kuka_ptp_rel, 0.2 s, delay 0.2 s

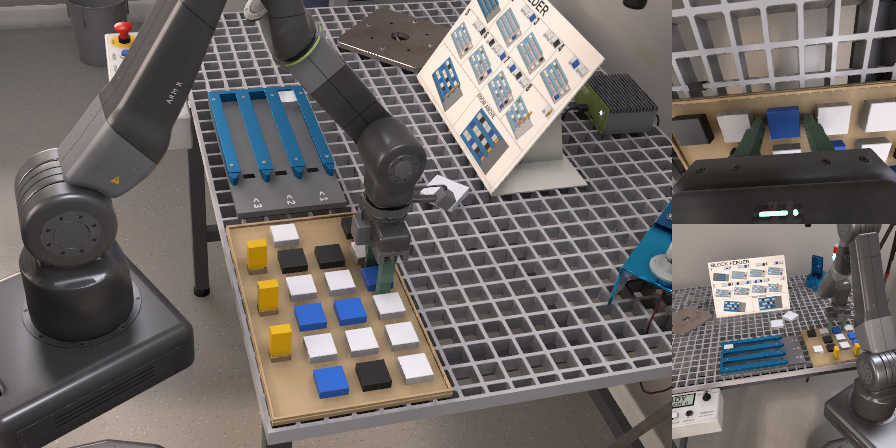R joints 20 41 100 0 39 7, 446 -209 883, 0 0 -100, -44 -90 0, 52. Torso joints 482. Camera -274 -863 1771, 53 56 -63, 76 -65 6

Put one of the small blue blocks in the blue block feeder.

PTP_REL {A1 0.04, A2 -0.14, A3 0.22, A4 0.32, A5 -0.50, A6 -0.22}
GRIP(1.2)
